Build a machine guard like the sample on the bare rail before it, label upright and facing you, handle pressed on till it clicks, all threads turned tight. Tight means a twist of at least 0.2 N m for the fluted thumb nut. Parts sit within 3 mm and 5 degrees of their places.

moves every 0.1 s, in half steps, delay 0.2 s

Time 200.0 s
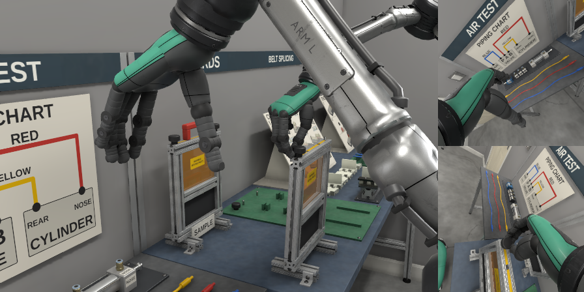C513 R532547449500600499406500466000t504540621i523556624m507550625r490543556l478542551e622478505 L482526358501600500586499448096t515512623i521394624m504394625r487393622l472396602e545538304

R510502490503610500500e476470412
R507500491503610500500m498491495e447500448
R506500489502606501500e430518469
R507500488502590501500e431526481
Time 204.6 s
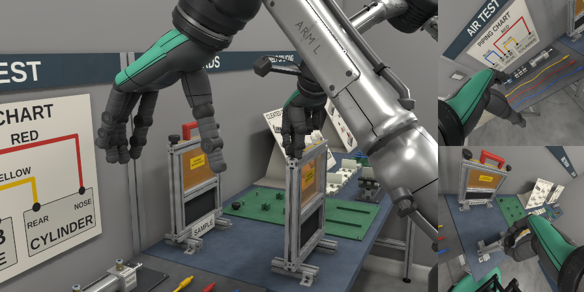C513 R533546449500600500492500600017t514529624i525562626m506561624r490541558l479540553e598475476 L483526356501600500586499448096t515512623i521394624m504394625r487393622l472396602e545538303

Rt506521493i497486495
R503498500500502500500t506524492i496484494m500492497r499501499l500501499
R503498500t507526490i496483493m500491496r499501499
Rt507527490i496482493m500490496
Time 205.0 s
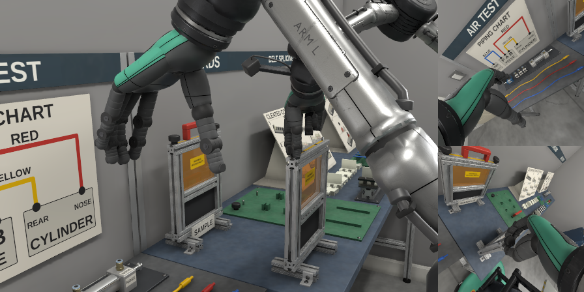C513 R533546449500600500507500600017t513529624i525562626m506561624r490542557l478542552e594479476 L483526356501600500586499448096t515512623i521394624m504394625r487393622l472396602e545538303

hold
R502498501500500500500t504514496i498491497m500495498
R502498501500498500500t499500500i499500500m499500500e495508509
R502496501500496500500t500499500i500501500m500501500e496508512
R500496500500490500500t500499500i500502500m500502500e501504511
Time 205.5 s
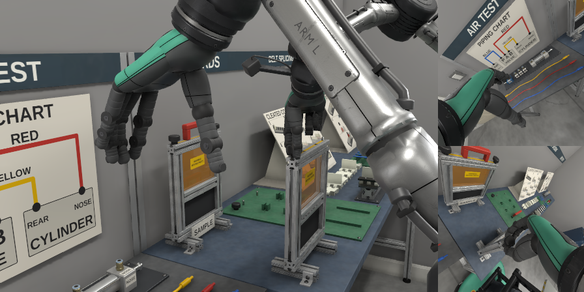C513 R533546449500600500507500600017t513529624i525562626m506561624r490543556l478542551e594479476 L483526356501600500586499448096t515512623i521394624m504394625r487393622l472396602e545538303

R501494498500482500500t500499500i500502500m500503500
R501492498500470500500t500498500i500502500m500503500
R501492498500448500500t501493499i499509499m500508500r500499504l501498502
R502496501500416500500t501495500i499507499m500507501l500499503
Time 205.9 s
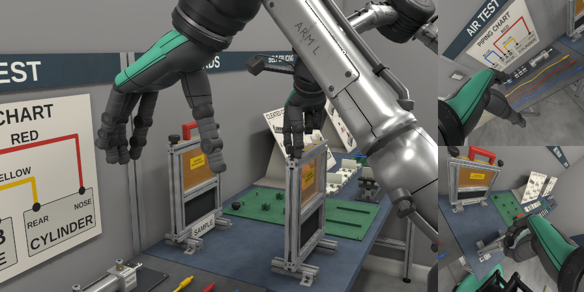C513 R533546449500600500498500600023t513526625i525565626m506564624r490543556l478542551e594480478 L483526356501600500586499448096t515512623i521394624m504394625r487393622l472396602e545538303

R502498501500392500500t501497500r501497504l501498505
R502500501500382500500t501500500i499501500r500499505l500499504
R502500501500396500500
R502500501500422500500i500499500r500501503l500500502
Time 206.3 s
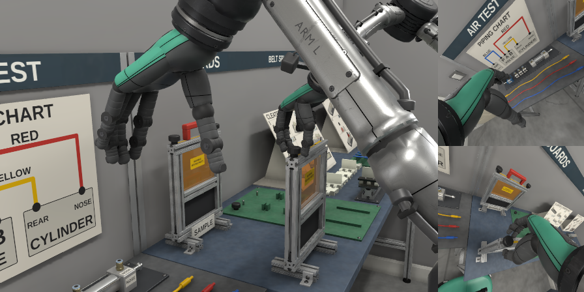C513 R533545448500600500442500582036t514521624i524572625m506571625r490540561l478540555e601479489 L483526356501600500586499448096t515512623i521394624m504394625r487393622l472396602e545538303

R500500500500452500500r500500502
R498498499500478500500r500500502l501500502
hold
R500500500r500500501
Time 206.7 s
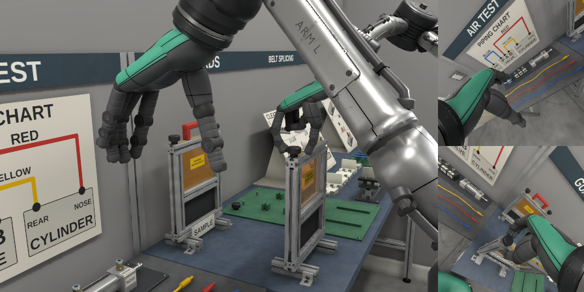C513 R533545449500600500411499545035t515522624i524572625m506571625r490540565l478540558e609485503 L483526357501600500586499448096t515512623i521394624m504394625r487393622l472396602e545538303

Rl500499501
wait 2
R500500500t500504500i500495500m501495500
R497502500
Rt500504500i500495500m500495500
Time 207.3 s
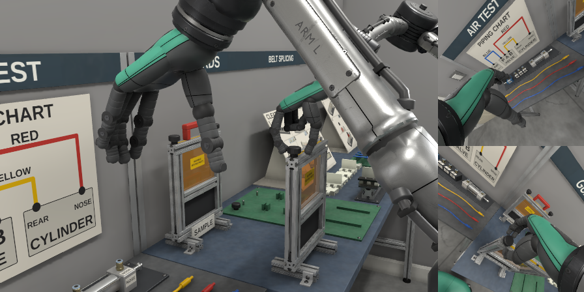C513 R533545449500600500410500544035t515522624i524572625m506571625r490540566l478539560e609485504 L483526356501600500586499448096t515512623i521394624m504394625r487393622l472396602e545538303

Rt500504500i500495500m500495500
R500500500500506500500i500495500m500495500
R500500500500512500500t500503500i500494500m500495500
R501500498500522500500t501500500i499499500m500499500e491486480
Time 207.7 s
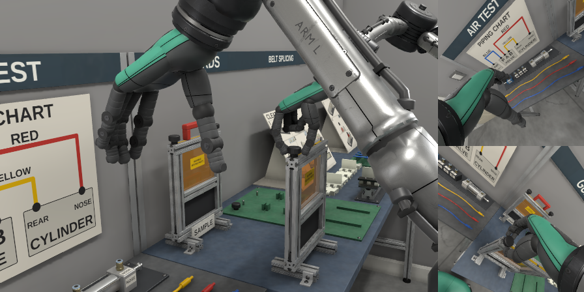C513 R533545449500600500410500544024t515526624i524566626m506565625r490540566l478539560e609485504 L483526356501600500586499448096t515512623i521394624m504394625r487393622l472396602e545538303

R501500498500532500500t501511497i499495498m500496498r500500499l501501499
R503500500500538500500t503522493i498490496m499491495r500500497l501500497
R500498500500538500500t504528490i498486495m499487494l501500497
R500498500500538500500r500500497l501500497
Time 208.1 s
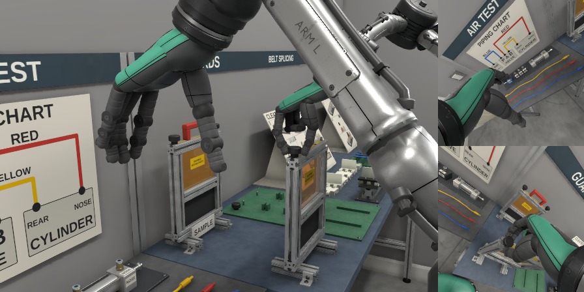C513 R533545449500600500417500556021t515527624i524563626m507563626r490540566l479539560e607483500 L483526356501600500586499448096t515512623i521394624m504394625r487393622l472396602e545538303

R500498500500538500500i497485495r500500497l501500497
R503498500500538500500t503519495i498489497m500491497e483488466
R501498498500538500500t502518495m500492497r500500497l500500498
R500498500502538501500l500500498
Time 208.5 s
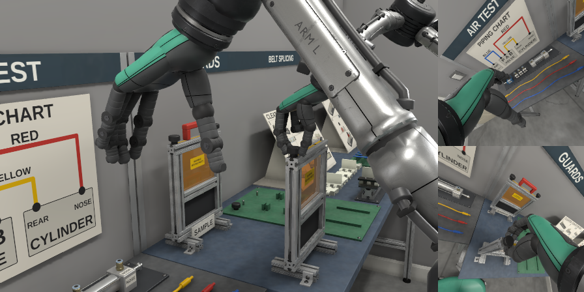C513 R533546449500600500435500576018t515529624i524563625m506561625r490540562l479539556e603482494 L483526356501600500586499448096t515512623i521394624m504394625r487393622l472396602e545538303

R500498500502538501500r500501497
R502498501500538500500t503519494l500501498
R500498500500538500500
R500498500500538500500r499501499
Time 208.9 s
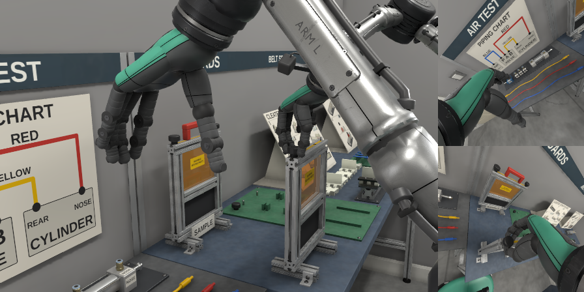C513 R533546448499600500457500590018t514529624i524563626m507561625r490540559l479539553e599480488 L483526356501600500586499448096t515512623i521394624m504394625r487393622l472396602e545538303

R500498500500536500500
R502498501500524500500r500501499l500501499
hold
hold
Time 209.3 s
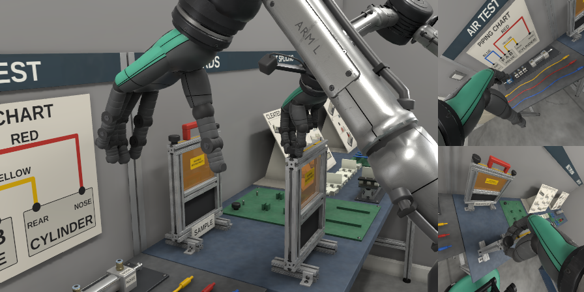C513 R533546449500600500482500598018t514529624i524563626m507561625r490541557l479540552e596481483 L483526356501600500586499448096t515512623i521394624m504394625r487393622l472396602e545538303

Rt504519494r499501499l500501500
hold
hold
hold
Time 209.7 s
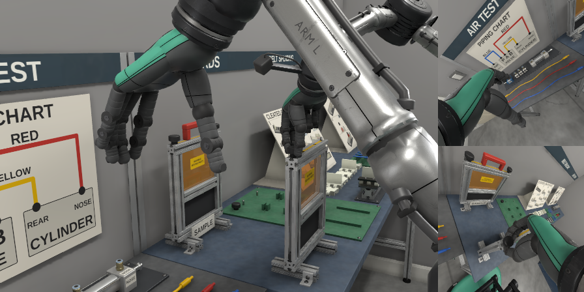C513 R533546449500600500487500599018t514529624i524563626m507561625r490542556l478541551e595481482 L483526356501600500586499448096t515512623i521394624m504394625r487393622l472396602e545538303

hold
hold
R502496501500516500500
R500496500500532500500e489500476
R500498500500542500500
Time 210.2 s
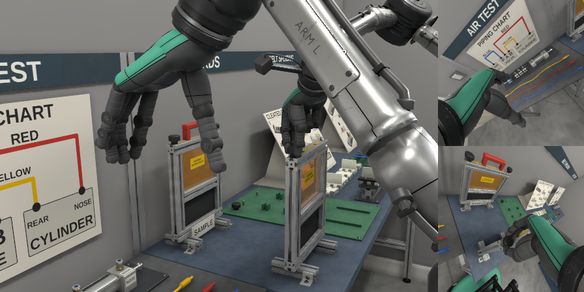C513 R533546449500600500487500599018t515529624i524563626m507561625r489543556l478542551e595481482 L483526356501600500586499448096t515512623i521394624m504394625r487393622l472396602e545538303

R500498500500542500500e478514480
R501496498500542500500e471534497
R502496501500542500500e469542503
R502498501500544500500
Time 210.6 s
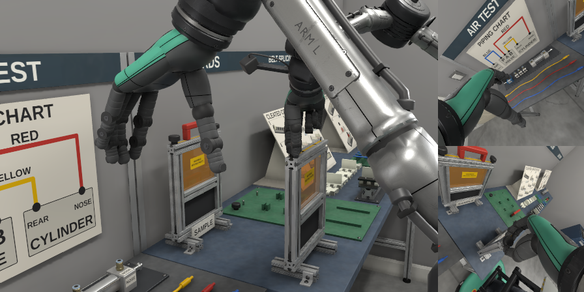C513 R533545448500600500515500599018t515529624i525563626m507561625r489543556l478542551e592483478 L483526356501600500586499448096t515512623i521394624m504394625r487393622l472396602e545538303

R502498501500544500500e489504478
R502498501502542501500t504521493i497489496e497488469
R502498501502538501500t505523492i497487495m499490496e498486470
R502498501500526500500t505526491i497486495m499489495
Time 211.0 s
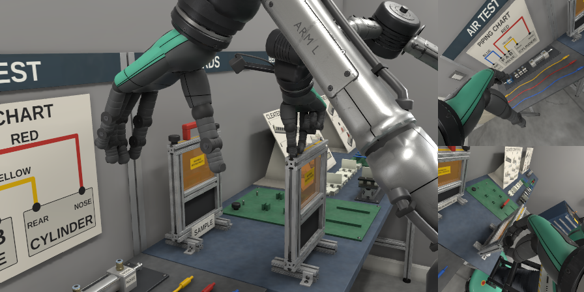C513 R533545449500600500543500590018t514529624i525562626m507561625r489543556l478542551e587488477 L483526356501600500586499448096t515512623i521394624m504394625r487393622l472396602e545538303

Rt506527490m499488495
hold
hold
hold
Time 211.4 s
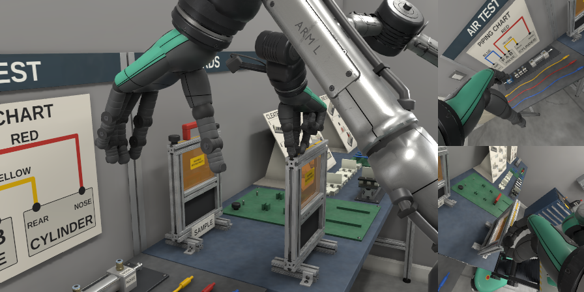C513 R533545449500600500556500583018t513529624i524562625m506561625r489543556l478542551e587487473 L483526356501600500586499448096t515512623i521394624m504394625r487393622l472396602e545538303

Rt503514496i499493498m500494498
R502498501500498500500t500499500i500499500m500499500
R502498501500490500500i500501500m500501500
R502498501500480500500t500499500i500502500m500502500e504500511
R502498501500462500500t500499500i500503500m500502500e504506527
R500500500500440500500i500503500m500503500
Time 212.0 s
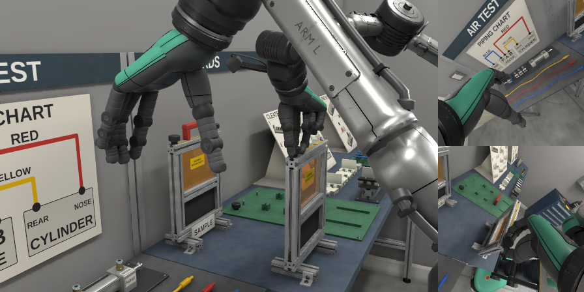C513 R533545449500600500554500584021t513526624i524563626m506562625r489543556l478542551e587487473 L483526356501600500586499448096t515512623i521394624m504394625r487393622l472396602e545538303

R500498500500416500500t501495500i500507500m500508500r500500503l501498502e533472532
R502500501500398500500t501494500m500508500r500499504l500499503e550460540
R504498501500390500500t501497500r500498507l501498506
R503498500500386500500t501500500l500500504
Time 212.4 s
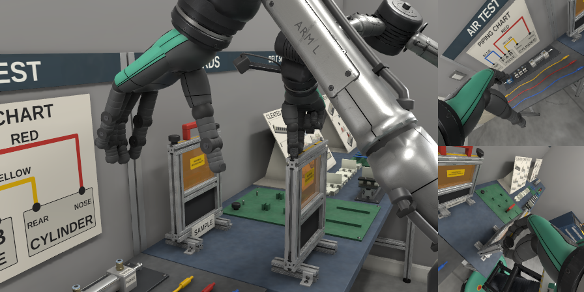C513 R532545449500600500518500598028t513524624i524568626m506566625r489543557l478541551e590485479 L483526356501600500586499448096t515512623i521394624m504394625r487393622l472396602e545538303

R500498500500386500500t501502500r500501503l500500502
R499500502500392500500r500500502l500500502
R502500501500416500500r500500502
R502498501500444500500
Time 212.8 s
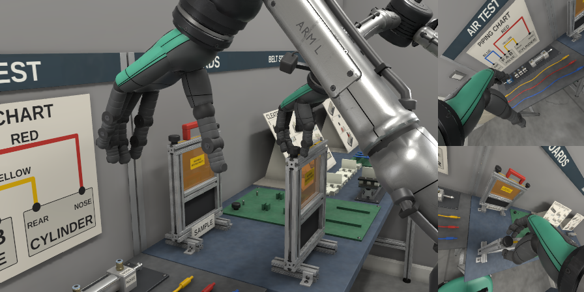C513 R533545448500600500444500583035t515521624i524571626m506572625r490541563l478540557e600483493 L483526356501600500586499448096t515512623i521394624m504394625r487393622l472396602e545538303

R501498498500472500500l501500501
Rr500499501
hold
Rl500499501
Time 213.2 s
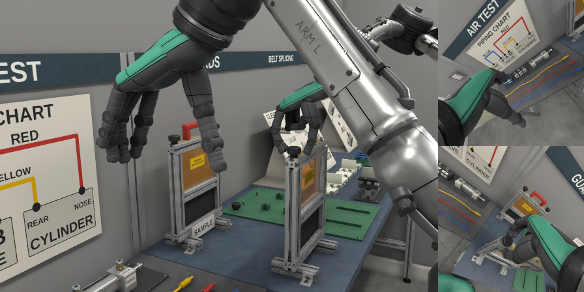C513 R533545449499600500414499551035t515522624i524572626m506572625r490541565l478540559e607487503 L483526357501600500586499448096t515512623i521394624m504394625r487393622l472396602e545538303

hold
hold
R500500500
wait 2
R498502499t500505500i500493500m500495500
R497504498
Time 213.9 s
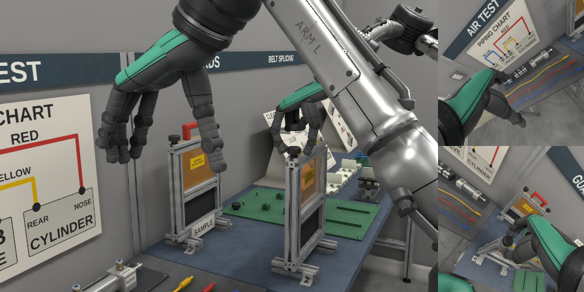C513 R533545449499600500414499551035t515522624i524572626m506572625r490540566l478539560e607487504 L483526356501600500586499448096t515512623i521394624m504394625r487393622l472396602e545538303

Rt500505500i499493500m500495500
Rt500505500i499493500m500495500
R501500498500506500500t500502500i500493500m500495500
R503500500500512500500t500499500i500498499m500495500
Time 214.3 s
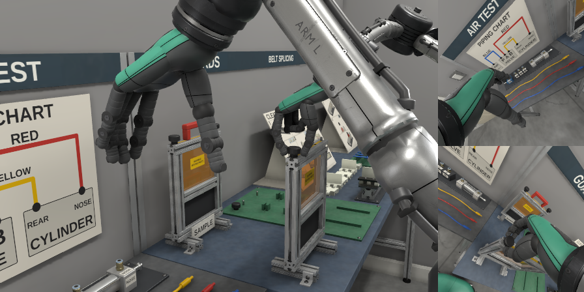C513 R532546448499600500414499551024t515527625i524564626m506566625r490540566l478539560e606487503 L483526356501600500586499448096t515512623i521394624m504394625r487393622l472396602e545538303

R502500501500522500500m500495500
R500500500500530500500t501509498i499493498m500498499
R500498500500536500500t502520494i498488497m500494496r500501498l501501498
R501498498500536500500t503530490i497484495m500489494r500500497e482486468
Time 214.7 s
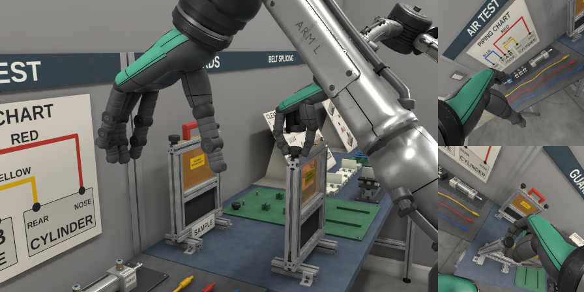C513 R532546448499600500420500559022t515525625i524562626m506562626r490540566l478539560e605486502 L483526356501600500586499448096t515512623i521394624m504394625r487393622l472396602e545538303

R502498501500536500500t505530489i497484494m499487494l501501497
R503498500500536500500r500500497
R502498501500536500500r500500497l501500498
R502498501500536500500t508528490i496484494r500500497l500500498
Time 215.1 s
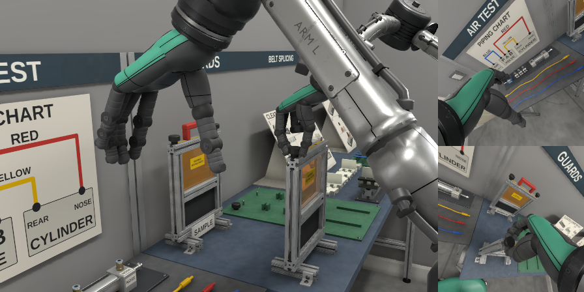C513 R532546448499600500437500577017t512529624i525560626m506562625r490540563l479540557e601484496 L483526356501600500586499448096t515512623i521394624m504394625r487393622l472396602e545538303

R502498501500536500500t509528490r500500497l500500498
R503498500500538500500
R503498500500538500500t510528489r500501497l500501498e484496469
R502498501500534500500
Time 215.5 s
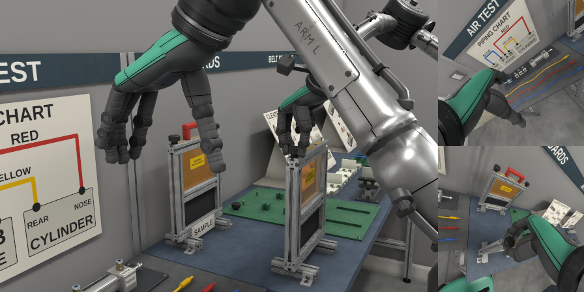C513 R532546448499600500458499591017t511529624i524560626m505561625r490540560l479540554e598484491 L483526356501600500586499448096t515512623i521394624m504394625r487393622l472396602e545538303

R502496501498522499500
Ri497483494r500501498l500501498
hold
hold
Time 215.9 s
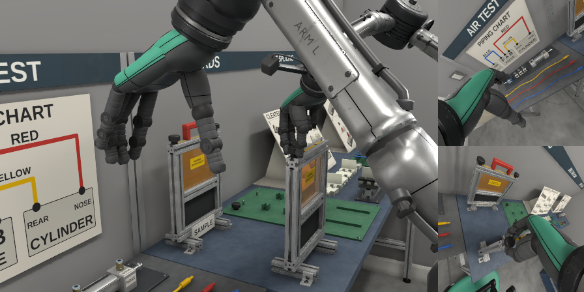C513 R532546448499600500476500597016t511529624i524560626m505562625r490541557l478541552e595484486 L483526356501600500586499448096t515512623i521394624m504394625r487393622l472396602e545538303

Rt510528489i495483493r500502499
R501498498500510500500
R501498498500526500500
R501498498500538500500e488496470
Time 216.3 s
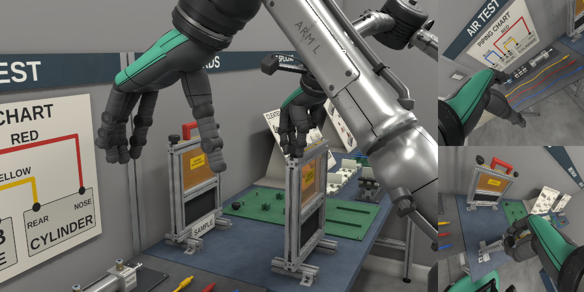C513 R532546448499600500476500597016t512530624i526560626m505561625r490543556l478542551e595484486 L483526356501600500586499448096t515512623i521394624m504394625r487393622l472396602e545538303

R503498500500542500500t511528489i495483493
R503498500500542500500
R503498500498542499500e478518485
R503498500498534499500t513528489m500487494e478522492
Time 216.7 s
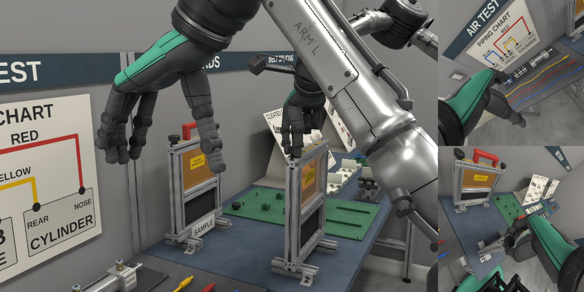C513 R532546448499600501501499600015t511530624i526559626m505561625r490543555l478542551e593483481 L483526356501600500586499448096t515512623i521394624m504394625r487393622l472396602e545538303

hold
hold
R503498500500502500500t515528489i494483493
hold
